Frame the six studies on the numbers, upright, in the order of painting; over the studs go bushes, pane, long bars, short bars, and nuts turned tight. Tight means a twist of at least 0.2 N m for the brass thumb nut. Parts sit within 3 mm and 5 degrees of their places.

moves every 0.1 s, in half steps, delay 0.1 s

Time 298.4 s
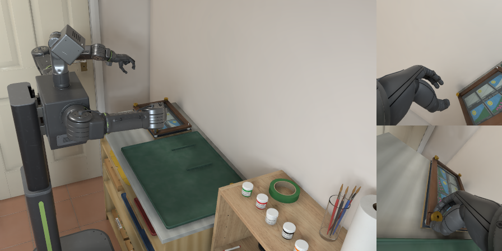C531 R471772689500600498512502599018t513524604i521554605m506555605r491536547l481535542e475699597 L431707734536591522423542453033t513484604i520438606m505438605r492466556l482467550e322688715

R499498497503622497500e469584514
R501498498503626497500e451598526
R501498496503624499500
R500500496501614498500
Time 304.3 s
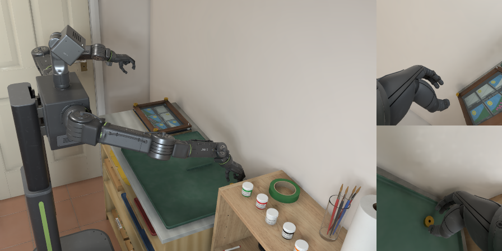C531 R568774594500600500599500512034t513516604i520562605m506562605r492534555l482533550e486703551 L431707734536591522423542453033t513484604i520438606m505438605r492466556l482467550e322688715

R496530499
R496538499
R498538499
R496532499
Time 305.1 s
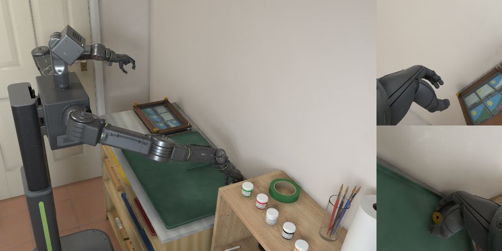C531 R568782594500600500599500512034t513516604i520562605m506562605r492534555l482533550e485709555 L431707734536591522423542453033t513484604i520438606m505438605r492466556l482467550e322688715

hold
Rt500505500i500495500m500495500
hold
Rt500505500i500494500m500495500
Rt500504500i500494500m500495500
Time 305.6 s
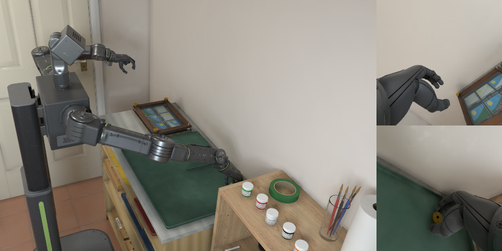C531 R568782594500600500599500512026t513520604i520558605m506558605r492534555l482533550e485709555 L431707734536591522423542453033t513484604i520438606m505438605r492466556l482467550e322688715

Rt500504500i500494500m500495500
Rt500504500i500494500m500495500
Rt500502499i500498499m500499499
Rt500507498i499497498m500498498
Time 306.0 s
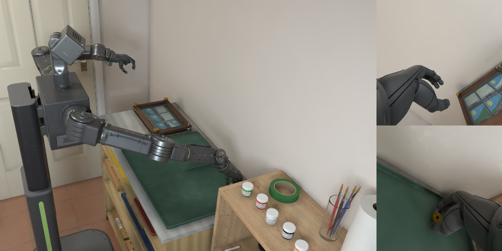C531 R568782594500600500599500512020t513521605i520553606m506554606r492534555l482533550e485709555 L431707734536591522423542453033t513484604i520438606m505438605r492466556l482467550e322688715

Rt501512497i499496498m499496498r500500497l500500498
Rt501513496i499495498m499495498l501500498
R498496499t501512497
R498490499i499494499m500494498r500500498l501501498
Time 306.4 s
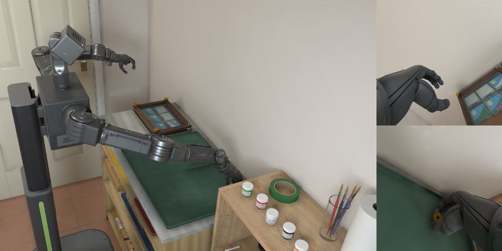C531 R568782594500600500599500512018t513523604i520553605m505554605r492534553l482533548e485709555 L431707734536591522423542453033t513484604i520438606m505438605r492466556l482467550e322688715

R498472499r500500498
R499446497r500500498l500500498
R497424497e511450472
R497412497r500500498l500500498
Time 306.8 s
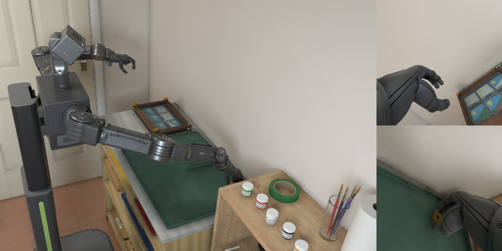C531 R568777594500600500599500512018t513523604i520553606m505554605r492534551l482533546e486705552 L431707734536591522423542453033t513484604i520438606m505438605r492466556l482467550e322688715

R496420499
R496440499
R498462499r500501498l500501499
hold
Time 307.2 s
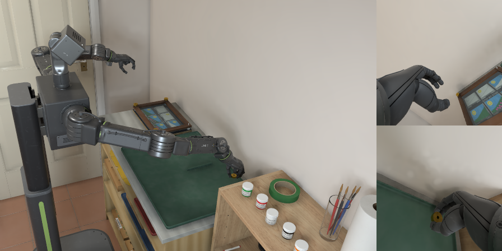C531 R568766594500600500599500512018t513523604i520553606m505554605r492534549l482533544e486698548 L431707734536591522423542453033t513484604i520438606m505438605r492466556l482467550e322688715

hold
hold
hold
Rr500501499l500501499 B500502500
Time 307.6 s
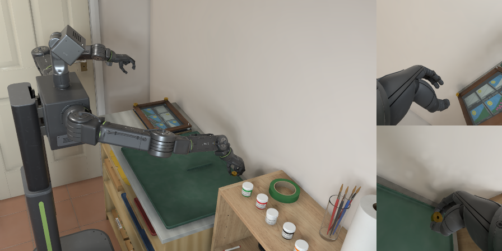C531 R568764594500600500599500512018t513523604i520553606m505554605r492535548l482534544e486698548 L431707734536591522423542453033t513484604i520438606m505438605r492466556l482467550e322688715

B500510500
B500521500
R494496504 B500532500
R492494510498500499500 B500541501
